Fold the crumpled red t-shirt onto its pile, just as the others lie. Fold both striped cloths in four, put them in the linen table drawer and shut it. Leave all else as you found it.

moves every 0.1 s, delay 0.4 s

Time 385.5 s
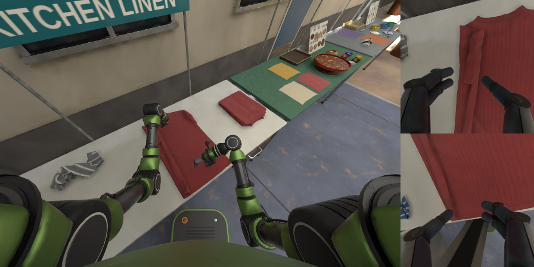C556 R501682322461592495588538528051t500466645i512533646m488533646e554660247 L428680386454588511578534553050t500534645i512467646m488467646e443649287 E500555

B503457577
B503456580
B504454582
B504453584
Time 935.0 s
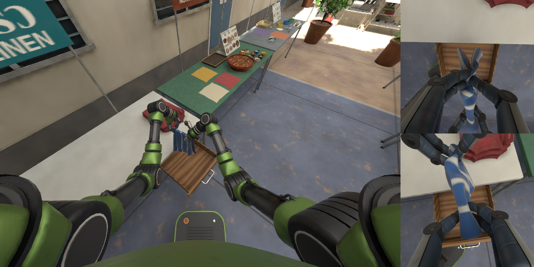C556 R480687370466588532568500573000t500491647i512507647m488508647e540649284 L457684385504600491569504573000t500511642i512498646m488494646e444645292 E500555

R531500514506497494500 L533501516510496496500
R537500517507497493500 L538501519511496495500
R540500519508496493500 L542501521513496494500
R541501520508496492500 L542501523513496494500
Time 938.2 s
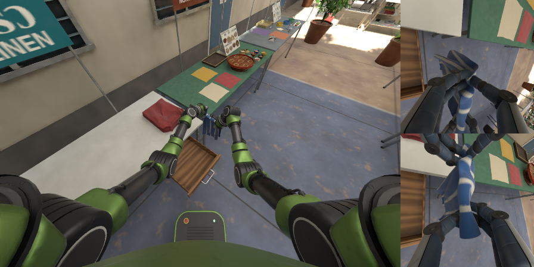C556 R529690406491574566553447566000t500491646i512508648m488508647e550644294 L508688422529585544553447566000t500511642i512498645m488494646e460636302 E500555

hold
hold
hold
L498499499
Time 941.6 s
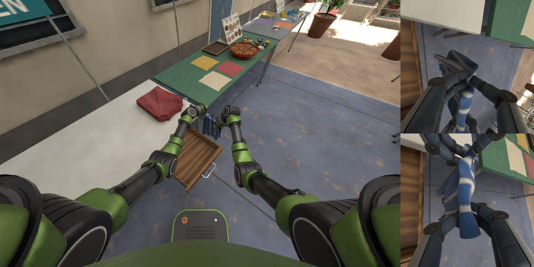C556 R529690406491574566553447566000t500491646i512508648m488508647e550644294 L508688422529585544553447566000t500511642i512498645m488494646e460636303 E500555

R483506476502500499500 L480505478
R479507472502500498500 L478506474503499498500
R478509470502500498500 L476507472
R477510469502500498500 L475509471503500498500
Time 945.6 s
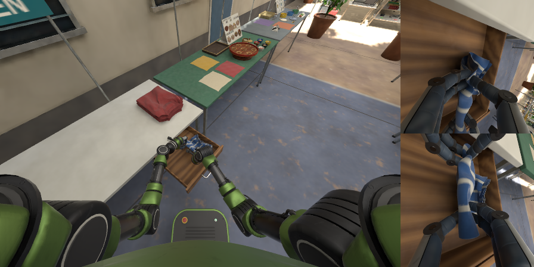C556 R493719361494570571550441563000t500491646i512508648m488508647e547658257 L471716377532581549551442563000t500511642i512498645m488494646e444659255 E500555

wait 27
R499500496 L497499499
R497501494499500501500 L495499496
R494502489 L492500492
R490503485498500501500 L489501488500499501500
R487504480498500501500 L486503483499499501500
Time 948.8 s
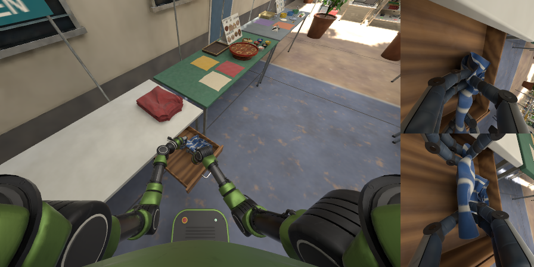C556 R493719361494570571550441563000t500491646i512508648m488508647e547658257 L471716377532581549551442563000t500511642i512498645m488494646e444659255 E500555

R485506477498500501500 L483504480498500502500
R483506475498500502500 L482505478
R483507475498500502500 L481505478498500502500
R482507475497500502500 L481505478
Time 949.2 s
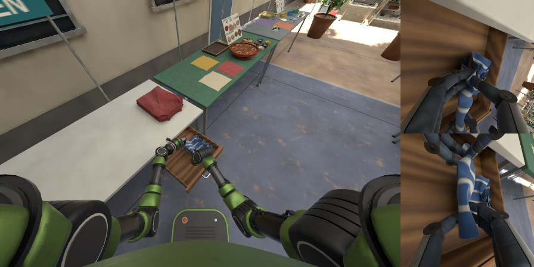C556 R491719358493571570551442564000t500491646i512508648m488508647e547658256 L469717374532581548551442564000t500511642i512498645m488494646e444659253 E500555

R482508475497500502500 L481506478498499502500
R483509474496500502500 L482508478498500503500
R483510475496500503500 L482508478497500503500
R484511475496500503500 L482510478497500503500
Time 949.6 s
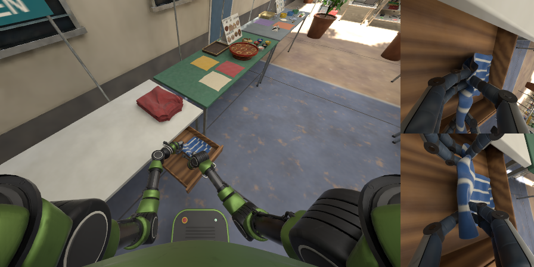C556 R486721352492572569552444565000t500491646i512508648m488508647e547659254 L464719368531583547552444565000t500511642i512498645m488494646e444659248 E500555

R484512476496500503500 L483510479496500503500
R485511477496500503500 L484510481497500503500
R487510480496500503500 L486508483497499503500
R490508484 L488506486
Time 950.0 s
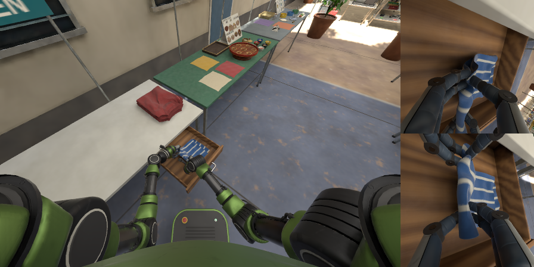C556 R480724345491574566553447567000t500491646i512508648m488508647e547659252 L458722361529585544553448566000t500511642i512498645m488494646e444660243 E500555

R493506487498500502500 L491504490498500502500
hold
hold
hold
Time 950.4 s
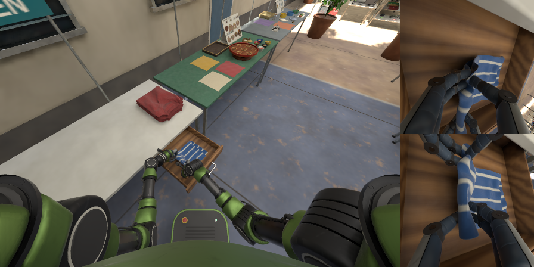C556 R475727339488576564554451568000t500491646i512508648m488508647e547659252 L453725355526587541554451568000t500511642i512498645m488494646e445660239 E500555

hold
R500501497 L499500500
R500503497 L499501499
R500505496 L499504499501499500500
R500508496 L498506499
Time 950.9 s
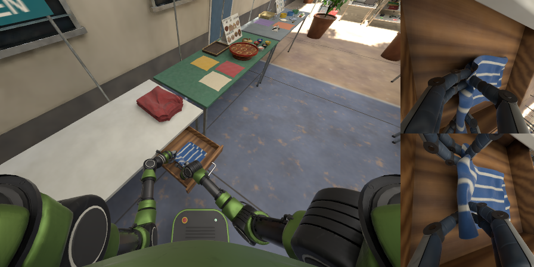C556 R474729337487577563555453569000t500491646i512508648m488508647e547659251 L452726353525588539555453569000t500511642i512498645m488494646e445659238 E500555

R500510496500500499500 L498509499
R499512496 L498511499501500500500
R499512496 L498511499
R499512495 L498510499501500499500
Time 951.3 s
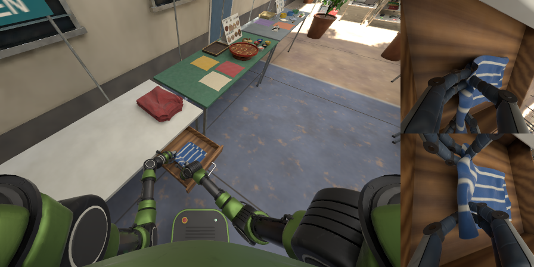C556 R474730336487577563555453569000t500491646i512508648m488508647e547659251 L452727353525588540555453569000t500511642i512498645m488494646e445659238 E500555

R500509496500500500500 L499508499
R500507496 L499505499
hold
hold
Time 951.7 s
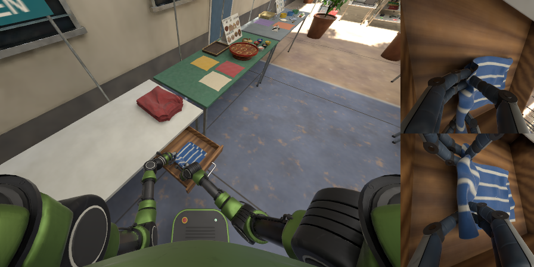C556 R473733336488577563555452569000t500491646i512508648m488508647e546659252 L451731352526588540555453569000t500511642i512498645m488494646e445660239 E500555

hold
hold
hold
R501500497500501500500t500530480i500476486m500478488 Lt500478488i500518489m500519489
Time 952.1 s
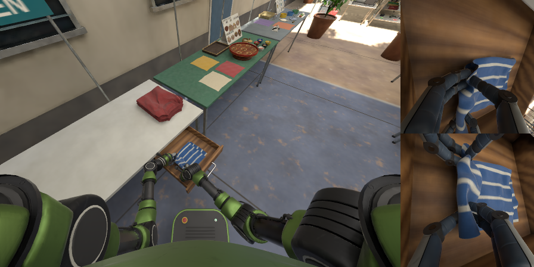C556 R473735336488576563554452569000t500491646i512508648m488508647e546659252 L451733352526588540555452569000t500511642i512498645m488494646e445660240 E500555

Rt500511492i500494495m500495496 Lt500494497i500500497m500503496
Rt500486499i500515499m500515500 Lt500513502i500479501m500483500
R501500498500500500500t500478500i500522500m500522501 Lt500521504i500475502m500477501
Rt500475501i500524501m500523501 L500499500501500500500t500523504i500474502m500476502
Rt500486500i500513500m500513500 Lt500511501i500486500m500487500
Rt500496500i500504500m500504500 Lt500503500m500496500
Li500499500
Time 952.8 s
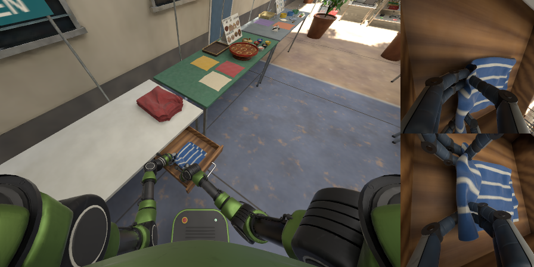C556 R473736335489576563555452568003t500490644i512510646m488510646e546659252 L451733352526588540555452569004t500512642i512493645m488490645e445660240 E500555

hold
hold
hold
hold
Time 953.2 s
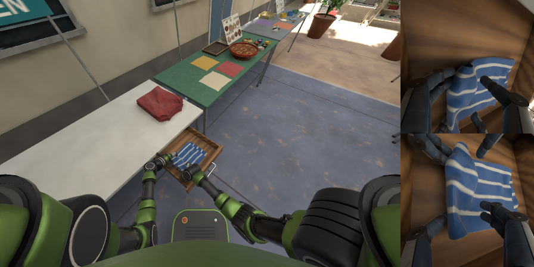C556 R473736335488576563555452568046t500468646i512531647m488531647e546659252 L451733352526587541555451568046t500532645i512469646m488469647e445660240 E500555

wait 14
R502500499 L501499500
hold
hold
hold
hold
R500499499499500501500 L500499499499500501500
R499498498497500502500 L499498498497500503500
R498497497494500505500 L499497496494500505500
R496496495491500507500 L498497495491500508500
R495494494489500509500 L496495493489500509500
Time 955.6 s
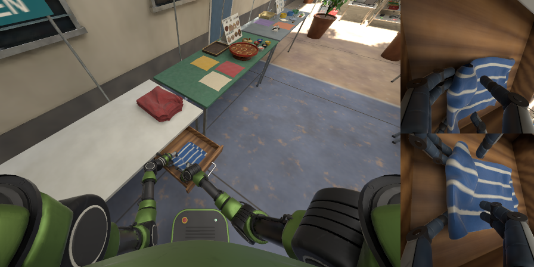C556 R473736335488576563555452568045t500468646i512531647m488531647e546659252 L451733352526587541555451568046t500532645i512469647m488469647e445660240 E500555

R495492492488500510500 L494492492488500510500
R494489491489500509500 L493488491489499509500
R494486490491500507500 L492485490491499508500
R492481489493500506500 L492481489493500506500
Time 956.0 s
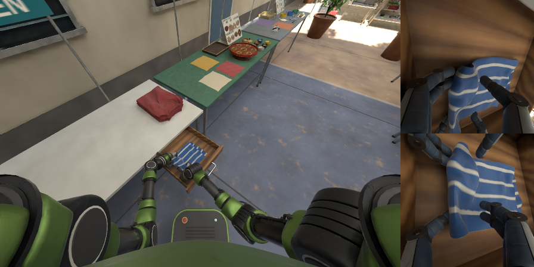C556 R473735334485579559557458571045t500468646i512531647m488531647e546659252 L451733352522590536557458571046t500532645i512469647m488469647e445660239 E500555

R492477487 L491477488495500504500i500496500
R492471487497500504500t500494500 L492472490496500501500i500498500
R493466487499500503500t500490500 L494468493497500499500m500498500
R499462491502500502500 L495463498498501497500
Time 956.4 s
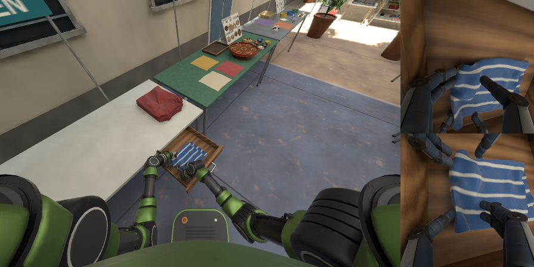C556 R471733332478584550560472575043t500471646i512531647m488531647e546659252 L448730349513596525560472575042t500532645i512473647m488472647e444659239 E500555

R505459497503499502500t500499500 L498459503498501496500
R511457501504499502500 L501457509498501496500m500501500
R515456504504499502500 L504456512498501496500m500501500
R518457505t500501500 L506456514499501496500
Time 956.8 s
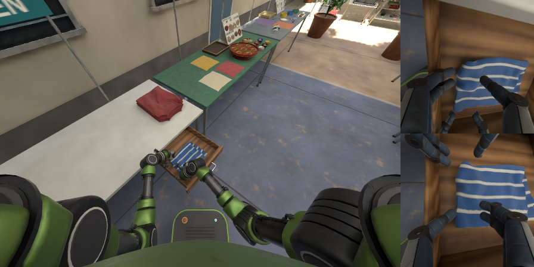C556 R469725329473585546561478576044t500469646i512531647m488531647e548659250 L446722346510597521560477576045t500532645i512470647m488470647e445659237 E500555

R520457506503500501500 L508456516499501496500
R521457506503500501500 L509457517498501496500
R523458507503500501500 L509457518498501496500
R522461507 L509461516498501496500
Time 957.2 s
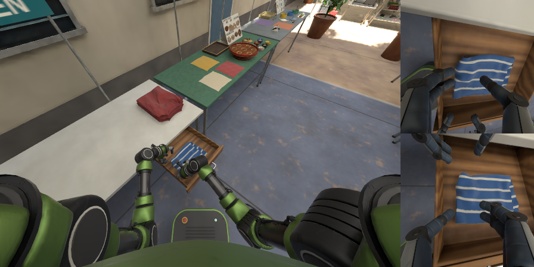C556 R471712329471582549560476576046t500468646i512531647m488531647e551659247 L446709348515597519560476576045t500532645i512469647m488470647e445660240 E500555

R519466507502500501500 L508465515499501497500
R515474505 L507473511499501498500
R510481503 L505480508499501498500
R506488501 L503488504
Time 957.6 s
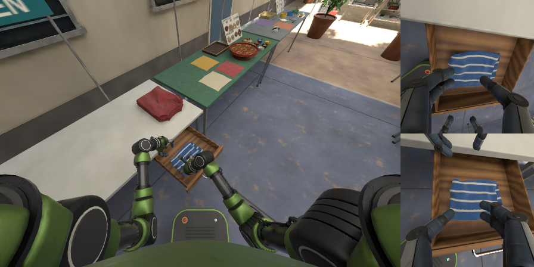C556 R478698331469580551561475576045t500468646i512531647m488531647e553660245 L449696354519597517560475576045t500532645i512469647m488470647e443660247 E500555

hold
hold
R501499499
L500499499
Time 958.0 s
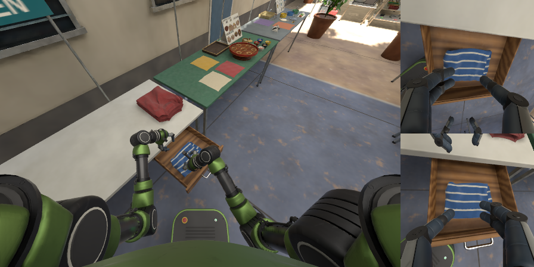C556 R483689333469579552561474575045t500468646i512531647m488531647e554660245 L451686358522596515560474576045t500532645i512469647m488470647e442659254 E500555

hold
R501499500i500499500m500499500 Lt500497500i500503500m500502500
R503497502500501501500t500505499i500496499m500496499 L502497500501501501500t500495499i500504499m500504499
R507494505500503501500t500503500i500498500m500498500 L503494501503503503500t500498500i500502500m500502500
R514489511500507502500t500506499i500495499m500495499 L506490503505506505500t500494499i500505499m500505499
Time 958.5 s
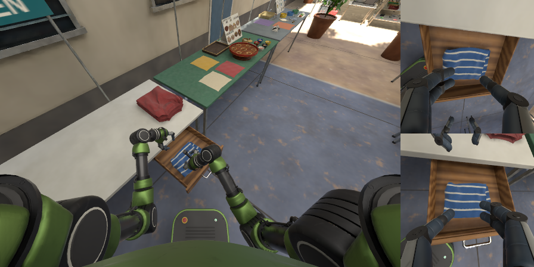C556 R484688333469579552561474575045t500468646i512531647m488531647e554660245 L451685358523596515560474576045t500532645i512469647m488470647e442659255 E500555

R521484516500511503500t500500501i500499500m500499500 L509485505507510507500t500501500i500500501m500499500
R527479522499515505500t500499500i500501500m500501500 L513481507510513509500i500499500m500499500
R532476526499518506500 L515477509512515511500
R535473529499520506500i500501500m500501500 L516475510513516512500
R537473529499520506500 L516474511513517513500
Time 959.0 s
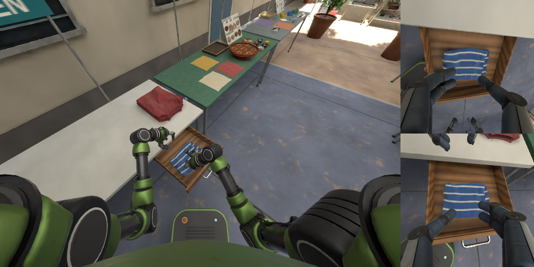C556 R485686335469579553563475573038t500472645i512528646m488528646e554660245 L452684359521596516563474573038t500528645i512473646m488473646e442659255 E500555

R537473530499520506500 L516475510513517513500
R537475530499520506500 L515477510513518513500
R537478530499521506500 L515480510513518512500
R537480530498521506500 L515483510513518512500
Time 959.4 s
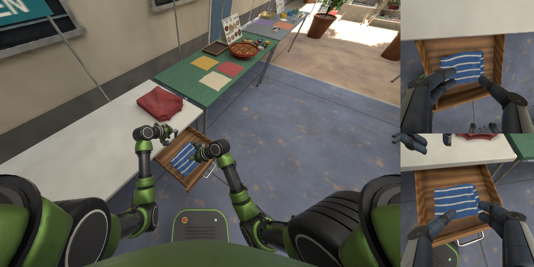C556 R494679343475578557576480561040t500471645i512528646m488528646e553660246 L456677362513596525576474560040t500529645i512472646m488472646e443659257 E500555

R536483529498521506500 L516485510513517512500
R536485530499520505500 L516487510513517513500
R536487530499520505500 L516489510514517513500
R536487530499520505500 L515490510513517512500
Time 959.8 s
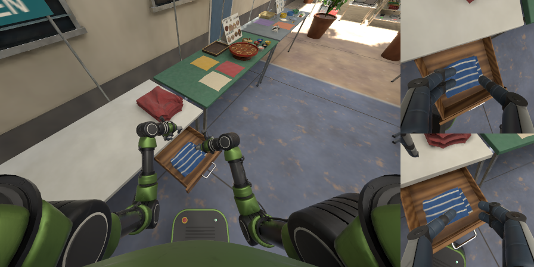C556 R506671353482578561589486543040t500471645i512528646m488528646e553659250 L460670366506593537589479541040t500529645i512472646m488472646e444658260 E500555

R534488528499519505500 L514491509512516511500
R530490524499517505500 L512492508511514510500
R523492519500513504500 L509494506509511508500
R517494513500509503500 L506495504506508506500
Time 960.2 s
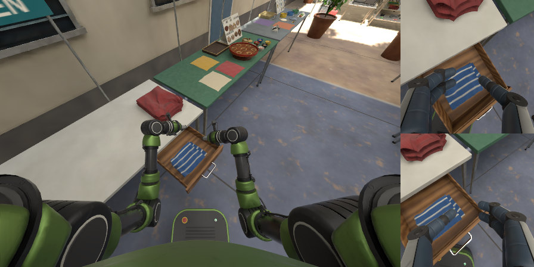C556 R518667362491578562597493523040t500471645i512528646m488528646e552659255 L465666370501587549597487520040t500529645i512472646m488472646e445658261 E500555

R510496507500506501500 L503497502
hold
L501499500501501500500
hold
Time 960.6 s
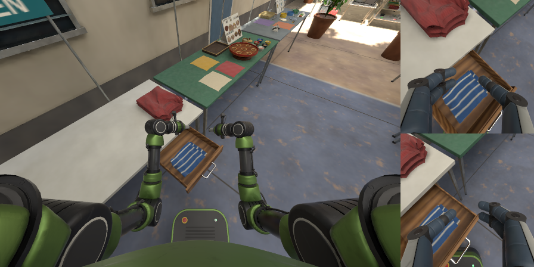C556 R528664371498579562600499504040t500471645i512528646m488528646e553658260 L469663373500580559600497504040t500529645i512472646m488472646e445658262 E500555

hold
hold
hold
B500502502
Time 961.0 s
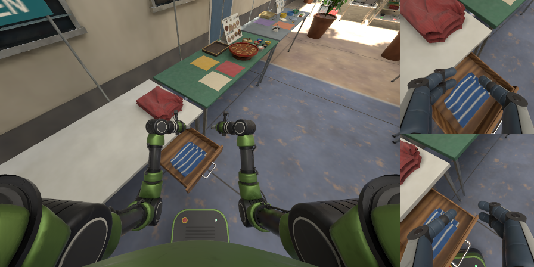C556 R530663373501579561600500499040t500471645i512528646m488528646e553658261 L470663374500579562600500500040t500529645i512472646m488472646e446658262 E500555

B501507505
R499499499 B501514509
B501520513
L496500499 B500526517
B500531521
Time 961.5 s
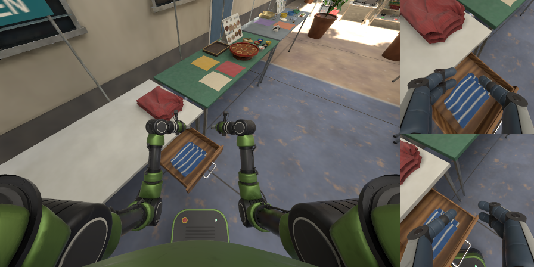C556 R530663373501579562600500499040t500471645i512528646m488528646e553658261 L470662374501579562600500499040t500529645i512472646m488472646e445658262 E500555

B501536524
B501541527
B501546530
B500550533
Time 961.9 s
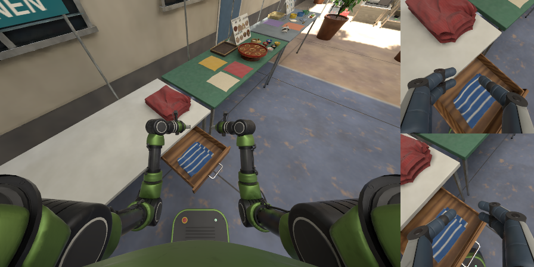C556 R530663373501579561600500499040t500471645i512528646m488528646e554658261 L469663374501579562600500499040t500529645i512472646m488472646e447658262 E500555

B500555536
B500559539
B501562541
B500565543
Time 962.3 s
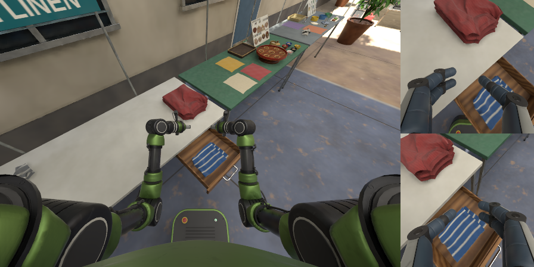C556 R530663373501579562600500499040t500471645i512528646m488528646e555658260 L469663374500579562600500499040t500529645i512472646m488472646e448658263 E500555

B500568545
B500570546
B500571547
B500573549
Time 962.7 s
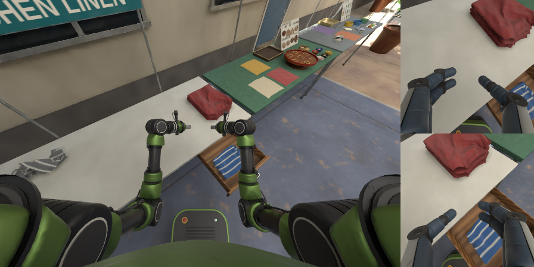C556 R530663373501579562600500499040t500471645i512528646m488528646e557658260 L470662374501579562600500499040t500529645i512472646m488472646e449658263 E500555

B500574550
B500575549
B499575549
B499574549
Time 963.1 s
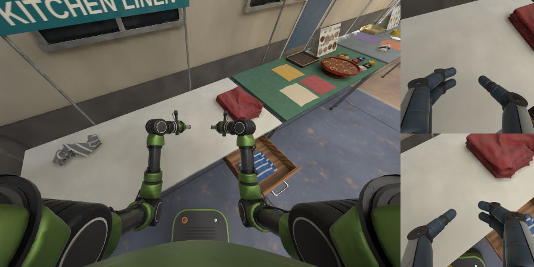C556 R530663372501579561600500499040t500471645i512528646m488528646e558658260 L470663373501579562600500499040t500529645i512472646m488472646e450658262 E500555

B500573549
B500571547
B500570546
B500568545
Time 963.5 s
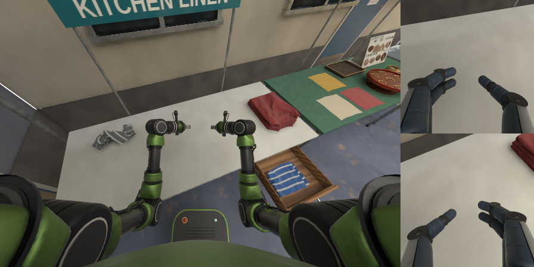C556 R530663372501579561600500499040t500471645i512528646m488528646e558658259 L470663373501579562600500499040t500529645i512472646m488472646e450658262 E500555

B500565543
B500561541
B500558539
B501554536
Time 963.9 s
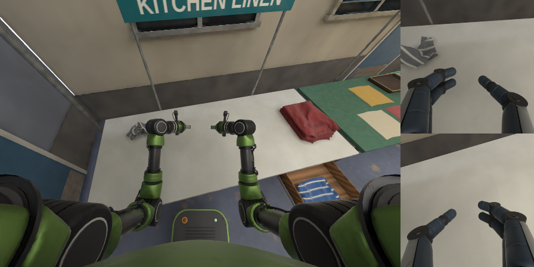C556 R530663372501579561600500499040t500471645i512528646m488528646e558658260 L470663373501579562600499499040t500529645i512472646m488472646e450658262 E500555

B501550533
B501546530
B500541527
B500536524
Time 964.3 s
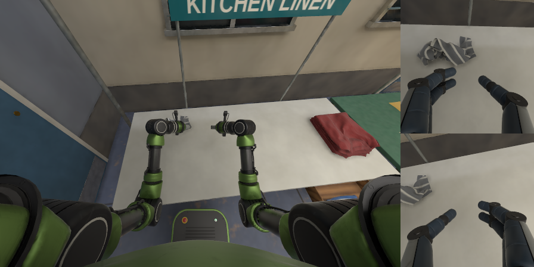C556 R531663373501579562600500499040t500471645i512528646m488528646e557658260 L470663373501579562600499499040t500529645i512472646m488472646e450658263 E500555

B501531520
B501525516
B501519513
B500513509
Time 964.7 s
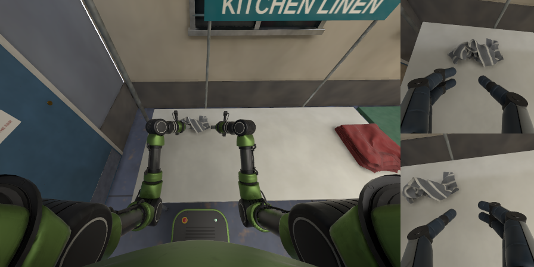C556 R531663373501579561600499499040t500471645i512528646m488528646e556658260 L470663373501579562600499499040t500529645i512472646m488472646e449658262 E500555

B500508505
hold
hold
hold
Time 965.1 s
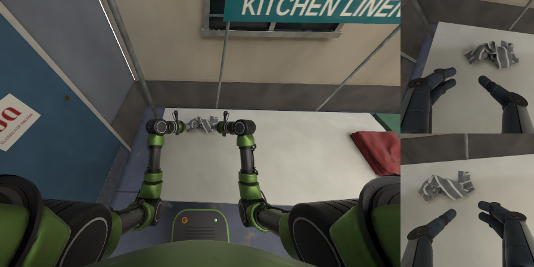C556 R531663373501579562600500499040t500471645i512528646m488528646e555658261 L470663374501579562600499499040t500529645i512472646m488472646e447658262 E500555

hold
hold
hold
hold
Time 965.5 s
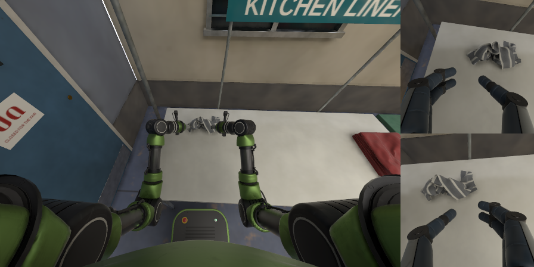C556 R530663373501579562600500499040t500471645i512528646m488528646e553658261 L470662374501579562600500499040t500529645i512472646m488472646e446658262 E500555

hold
hold
hold
B501501500
